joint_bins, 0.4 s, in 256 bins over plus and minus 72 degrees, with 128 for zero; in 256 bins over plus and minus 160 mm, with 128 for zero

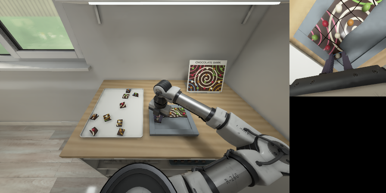R joints 87 91 -81 129 -83 96 -97, 583 -139 47, 0 0 -100, -65 -76 0, 25. Torso joints 595. Base. Head -8 42. Camera 253 -12 533, 74 -10 -67, -14 -99 0

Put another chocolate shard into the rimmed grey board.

126 131 133 127 134 130 130 58 128 128 128 128 128 128
